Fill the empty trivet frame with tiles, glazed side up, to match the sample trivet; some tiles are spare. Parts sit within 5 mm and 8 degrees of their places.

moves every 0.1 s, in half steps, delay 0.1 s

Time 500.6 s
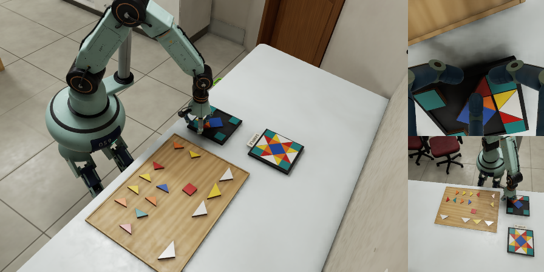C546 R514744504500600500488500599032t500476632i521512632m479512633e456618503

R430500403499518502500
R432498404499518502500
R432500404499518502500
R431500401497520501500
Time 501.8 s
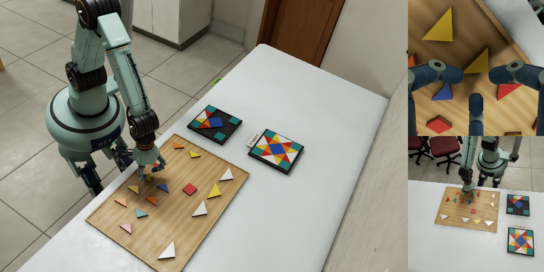C546 R469744441501600501529499596032t500476632i521512632m479512633e436615484

R441514413497520501500
R450514430499518502500
R464516448499514502500
R477516466497512501500
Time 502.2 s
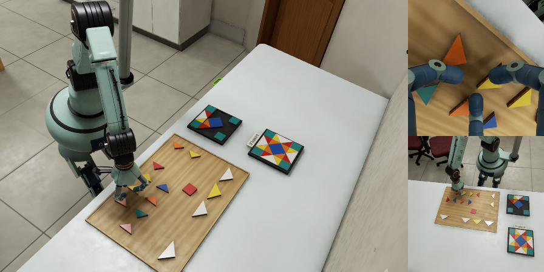C546 R456746422501600501543499590032t500476632i521512632m479512633e434619474

R487510482
R496502494
hold
hold
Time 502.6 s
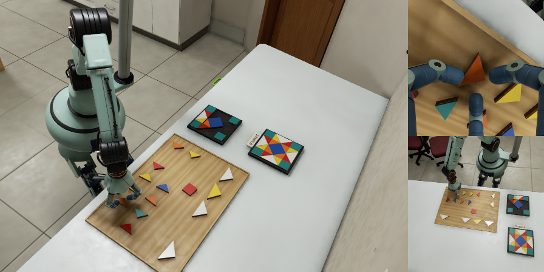C546 R453748417500600500548500588032t500476632i521512632m479512633e433621471

R500510500t500501500
R502520501t500503499i497498499m503498498
R502522501t500502500i498499500m502499500
R500518500t500502500i498498499m503498499
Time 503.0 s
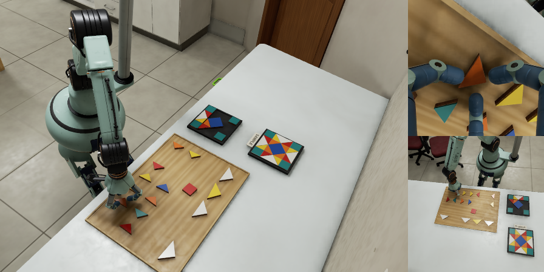C546 R453750417500600500548500588031t500477632i520512632m480512632e434622470

Rt500504498i495497497m506497497
Rt500501500i499499500m501499500
R500500500t500499501i501501502m498501502
Rm497502502
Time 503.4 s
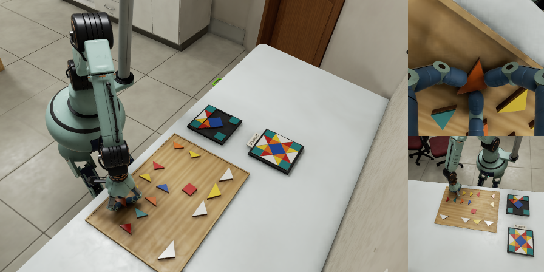C546 R453753417500600500548500588022t500481631i516509630m485509630e435623468

Rt500504501i497498501m503498501
hold
Rt500502500i498499500m502499500
Rt500502499i497499498m503499498
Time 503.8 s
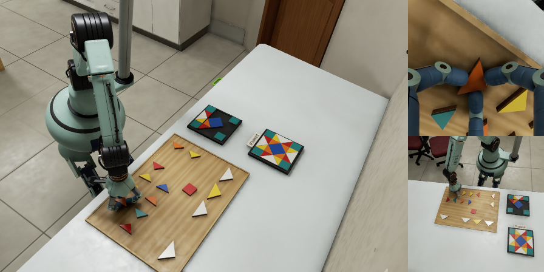C546 R453753417500600500548500588020t500482633i516509633m484509633e435623468

Rt500504497i494497496m506497496
Rt500506496i491495494m508495494
Ri492495495
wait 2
R500488500
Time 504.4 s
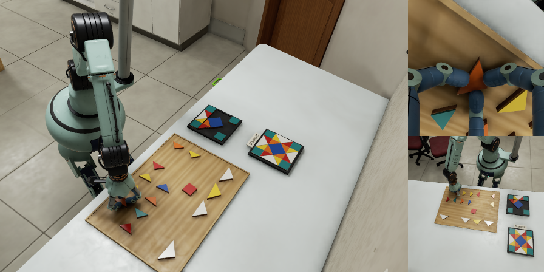C546 R453753417500600500548500588019t500483632i515509632m485509632e435623468

R501478503500498500500
R508472512500496500500
R520472527500492500500
R534474547500488500500
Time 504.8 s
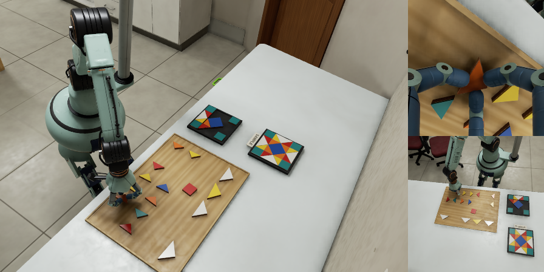C546 R454748419500600500546500589019t500483632i515509632m485509632e434621471

R548480565502484501500
R560488585502484501500
R566496596500484500500
R571500602500484500500
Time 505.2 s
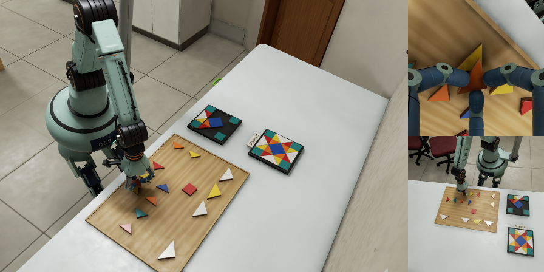C546 R465744435499600500535501594019t500483632i515509632m485509632e435616480

R572500602503484499500
R572500602503484499500
R571500602501484498500
R572502604501484498500
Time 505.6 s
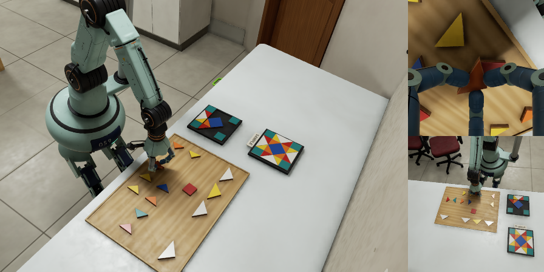C546 R481744457499600499524501597019t500483632i515509632m485509632e439614489

R572502604503484499500
R572502602503484499500
R571500600503484499500
R572500602503484499500
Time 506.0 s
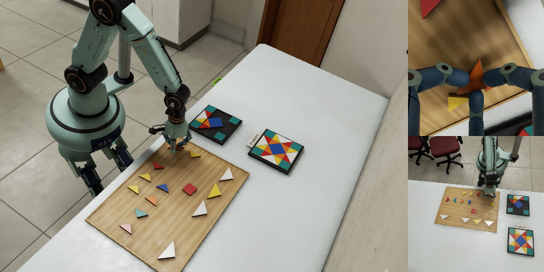C546 R496745479499600499512501599019t500483632i515509632m485509632e445614495

R572502602503484499500
R572502602503484499500
R572502604503484499500
R572502604503484499500i493494494
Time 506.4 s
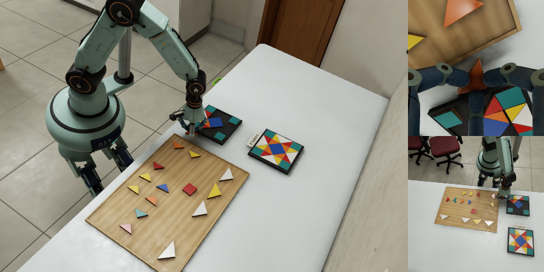C546 R512744501500600499499501600019t500483632i515509632m485509632e453617502

R571502602503484499500
R566502591501484498500
R556504579501484498500
R545510562503484499500
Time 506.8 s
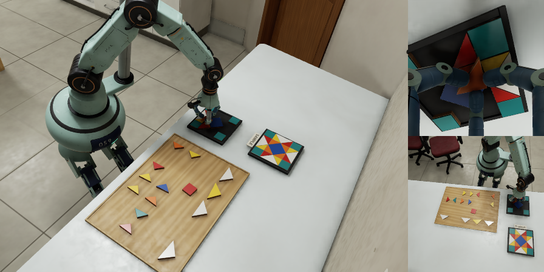C546 R526745522500600499487501599019t500483632i515509632m485509632e463622510

R532514544502486501500
R520514527500492500500
R511512515501496498500
R504506506
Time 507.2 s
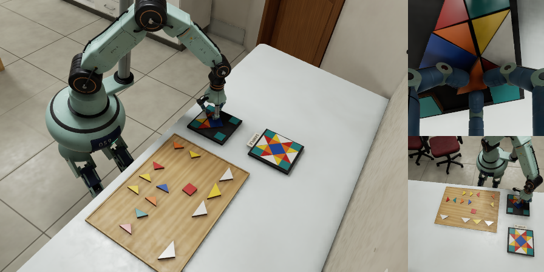C546 R532747531499600499479501598019t500483632i515509632m485509632e470627515

R501504503
hold
R500500500
hold
R502500501
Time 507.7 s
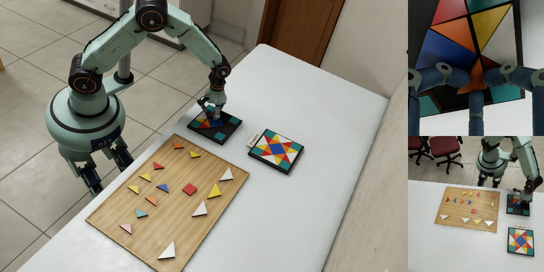C546 R532748531500600500479500598019t500483632i515509632m485509632e470628516

R505504504m507494495
R503508503
R500510500
R496508499
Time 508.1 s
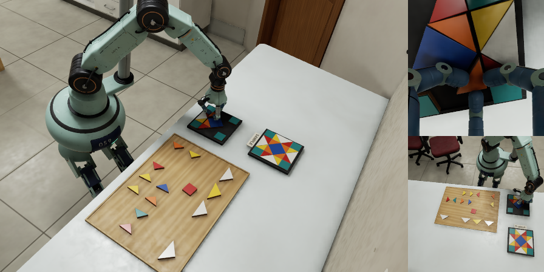C546 R533749532500600500479500598019t500483632i515509632m485508632e471628516

R494506498
R496504499
hold
hold
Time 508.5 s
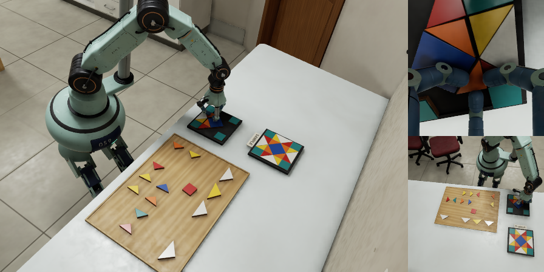C546 R532750532500600500479500598019t500483632i515509632m485508632e471629516

Rt500504498i495495496m505496496
Rt500501499i498498499m502498499
Rt500499500i501501500m499501500
Rt500497500i503502500m497502500
hold
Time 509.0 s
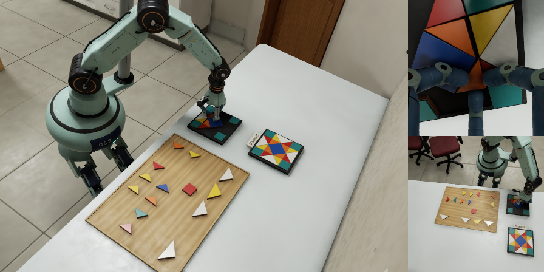C546 R532750532500600500479500598019t500482632i515509632m485509632e471629516

hold
hold
Rt500499500
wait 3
R500486500t500497500i502501500m497502500
R499474497500504500500t500497501i503502501
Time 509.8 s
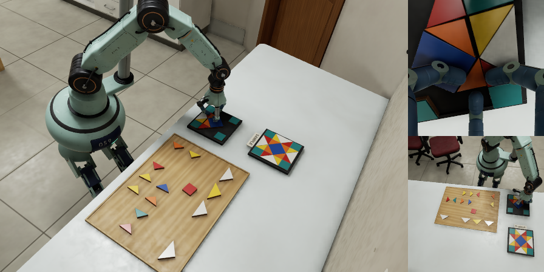C546 R532750532500600500479500598025t500479632i518510632m482510632e471629516

R495470485500522500500
R489474468500542500500
R483484444500558500500
R475494424500568500500
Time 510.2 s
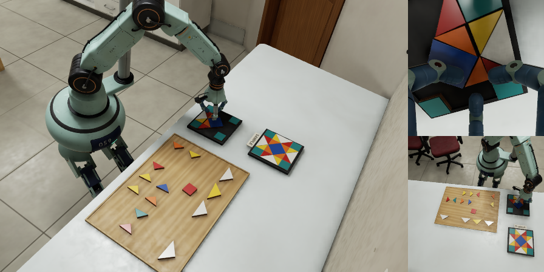C546 R531745528500600500495500600032t500476633i520512633m480512632e468625514

R470498410500572500500
R467500402499572502500
R464500399499572502500
R466500397498572499500
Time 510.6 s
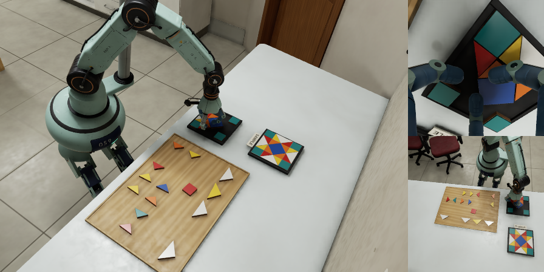C546 R525744509500600500546500589032t500476633i521512633m480512632e462622506

R464506397497574501500
R467510400499572502500
R469514411500572500500
R474514426498570499500
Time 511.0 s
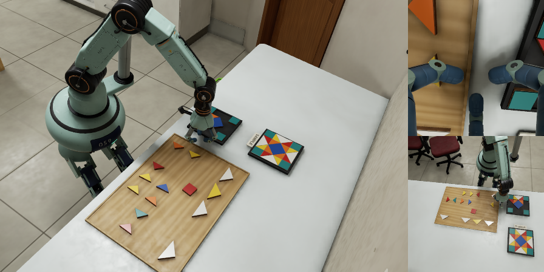C546 R517745487500600501586500551032t500476633i521512633m480512632e458621497

R480514445497560501500
R488514463497546501500
R494510481498526499500
hold
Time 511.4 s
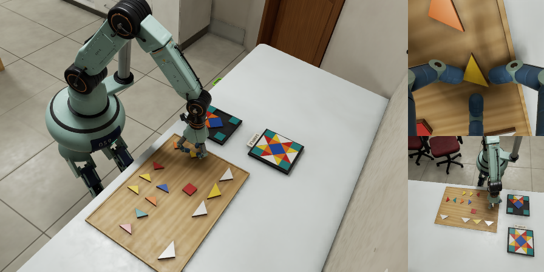C546 R513748475500600500600500508032t500476633i521512633m480512632e457622492

hold
hold
hold
R501510503t500502500
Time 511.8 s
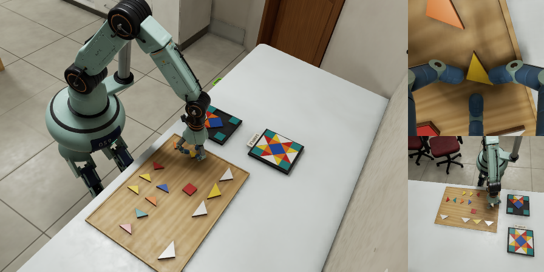C546 R513749474500600500600500504032t500476633i521512633m480512632e457622492

R501518503500502500500t500504499i497498498m503498499
R499520502t500502500i498499500m502499501
R500516500t500502499i497498499m502498499
R500510500t500499500i501500500m499500500
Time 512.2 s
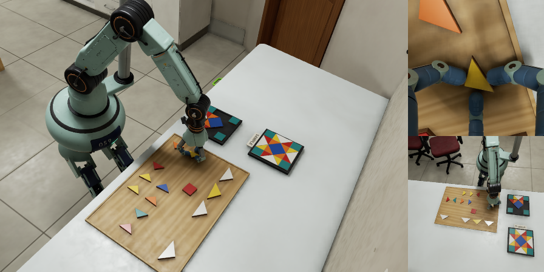C546 R513752474500600500600500503027t500479632i519511632m481511632e459624491

Ri500500501m500500501
Rt500499501m500500501
hold
Rt500505500i496497500m505498500
Ri495497500
Rt500505500m504498500
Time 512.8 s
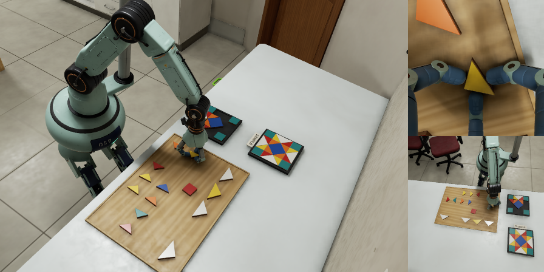C546 R513753474500600500600500504027t500478633i519511633m481511633e460624491

Rt500501499i497499498m502498498
Rt500503497i494497495m506496495
Rt500505496i491495493m509495493
Ri492495495m508496495
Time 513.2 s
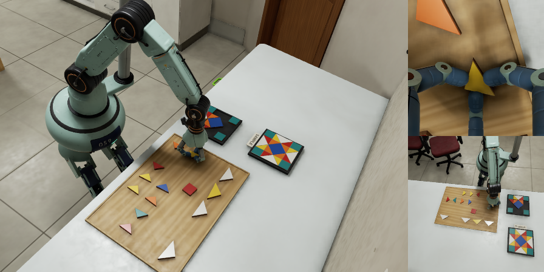C546 R513753474500600500600500504019t500482632i515509632m485508632e460624491

hold
hold
R500488500i493496495
R501476503
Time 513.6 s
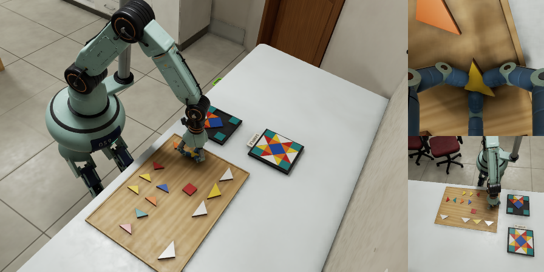C546 R513753474500600500600500504019t500482632i515508632m485508632e460624491

R505470515500508500500
R510472530499518502500
R520476550499526502500
R527482570500532500500
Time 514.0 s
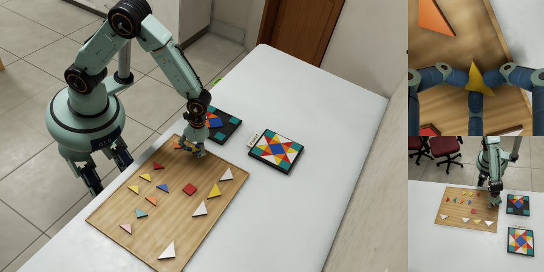C546 R514747477500600500600500497019t500482632i515508632m485508632e457622493

R532490589500532500500
R536496601500532500500
R539500607503534499500
R540502609503534499500
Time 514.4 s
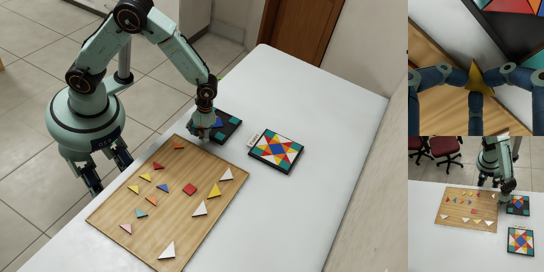C546 R521745496500600499596500473019t500482632i515508632m485508632e460621501

R540502609500534500500
R539500607500534500500
R534502596503534499500
R531504582501534498500
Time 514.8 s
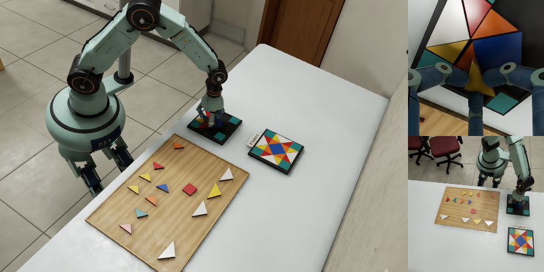C546 R529745520499600499586500449019t500482632i515508632m485508632e466625510

R525508565501532498500
R518514549503526499500
R510514530503518499500
R505512515500510500500
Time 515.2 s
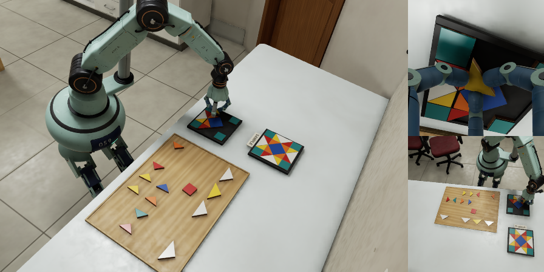C546 R535746535500600500572500431019t500482632i515508632m485508632e471628517

R502506505500504500500
Rt500505496i493495496m508497495
R500500500
hold
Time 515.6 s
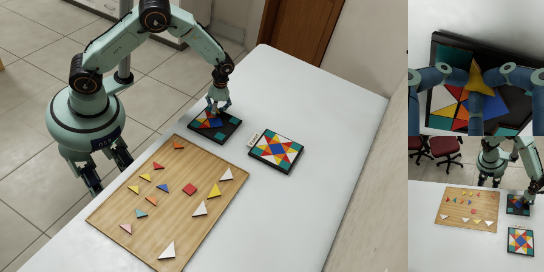C546 R535748536499600500569500428019t500482632i515508632m485508632e473630518

hold
R501504498501502503500
R501506496500504504500
R501510496499504504500
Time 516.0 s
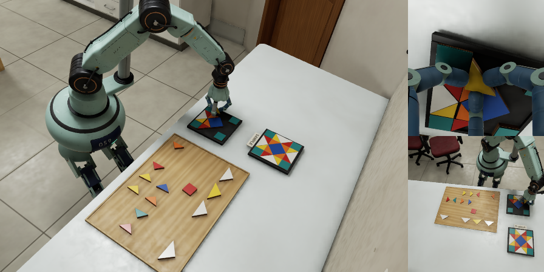C546 R535748536499600500569501427019t500482632i515508632m485508632e473630518

R501510498499502502500
R497508501
R496504500
hold
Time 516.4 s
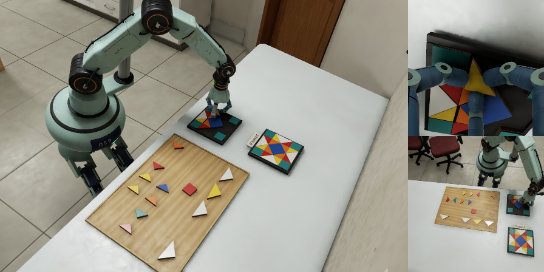C546 R535750536497600500567502426019t500482632i515508632m485508632e474631518

hold
hold
Rt500503498i497498498m504498498
Rt500500501i499500500m501500500
Rt500498500i502501500m498501500
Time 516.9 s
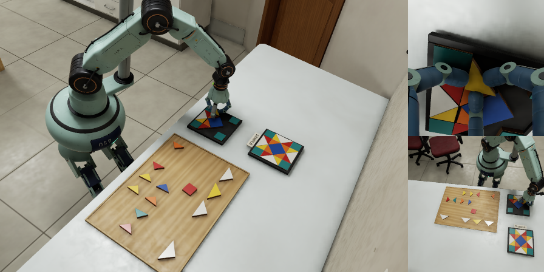C546 R535750536497600500567502426019t500482632i516508632m485508632e474631518

Rt500497500i502501500m497502500
Rm498501500
Ri501501500m498501500
Ri501501500
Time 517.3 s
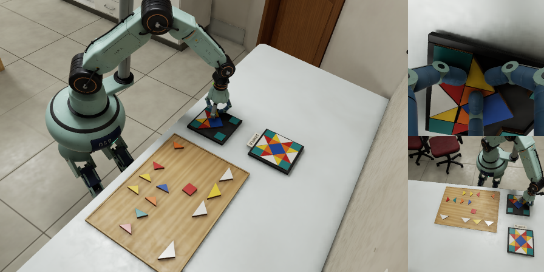C546 R535750536497600500567502426025t500479632i518510632m482510632e474631518

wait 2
R500486500t500494500i505503500m495503500
R499472497t500493500i506504500m493504500
R498468482500498500500
R496474460500496500500t500497501
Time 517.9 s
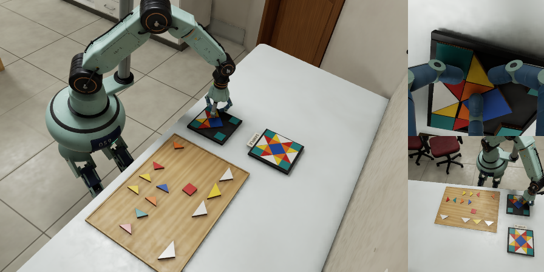C546 R535747536497600500567502426034t500474632i522512632m478512632e473630518

R493484433500494500500
R489494410500492500500
R488500391500492500500
R488500380500492500500
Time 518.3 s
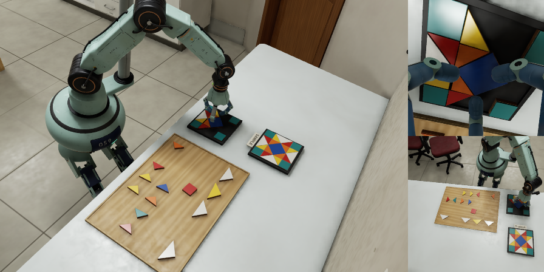C546 R534744525497600500570502428041t500471633i524514632m475514632e469627512

R485500375500492500500
R487500377498494499500
R487500377498494499500
R487500377498492499500
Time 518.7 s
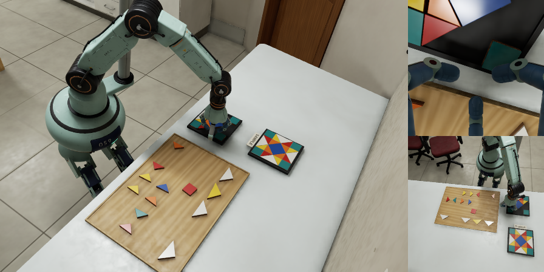C546 R530744496498600500574502433041t500471633i524514632m475514632e466626500

R485500375500492500500
R487500377500494500500
R487500375498494499500
R485500375498492499500
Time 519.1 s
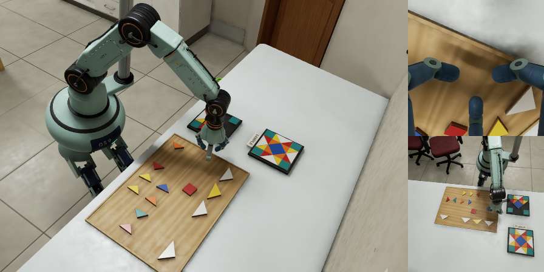C546 R527744469498600501578502437041t500471633i524514632m475514632e464628490

R485502375498492499500
R487502377498492499500
R487506377498494499500
R486512379498494499500
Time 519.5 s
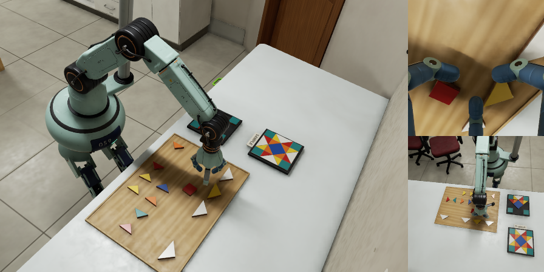C546 R524744441499600501582501442041t500471633i524514632m475514632e464634479

R487516393498492499500
R489516410498492499500
R493514433498494499500
R495514457498496499500
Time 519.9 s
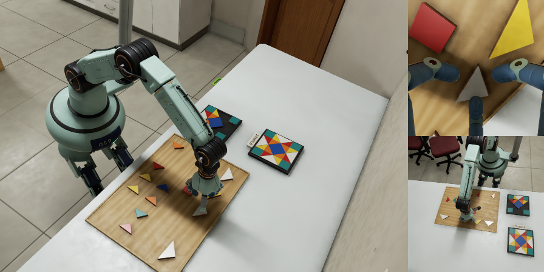C546 R522746418499600500585501447041t500471633i524514632m475514632e464644467

R500510478
R500504494
hold
hold
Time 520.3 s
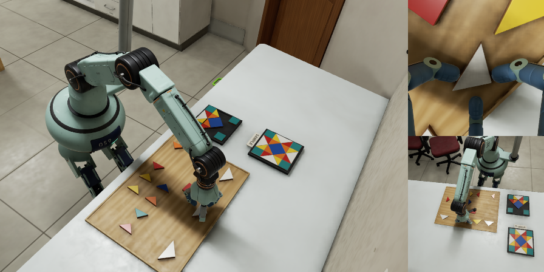C546 R521749412500600500586500448041t500471633i524514632m475514632e465647464

R500508500t500502499
R503516499500498500500t500505499i497498499m503499499
R503520499t500502500i499499500m502499500
R501516498t500502499i497498499m503499499
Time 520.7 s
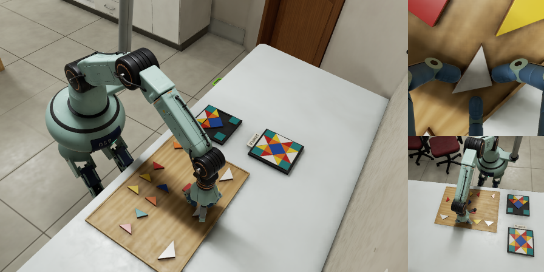C546 R521750412500600500586500449039t500474632i524514632m476514632e465648464

R500510500t500504498i494497497m505497497
Rt500499501i501500501m499500501
Ri502501502m499500502
Ri503502502m498501502
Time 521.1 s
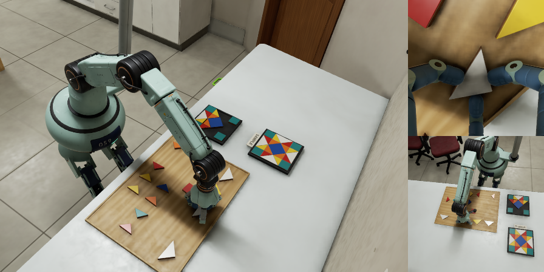C546 R522753412500600500586500449031t500476631i520512631m479512630e466649463

Rt500505500i496498501m504498501
Ri496498500
Ri496498500m504498500
Rt500501499i498499498m502499498
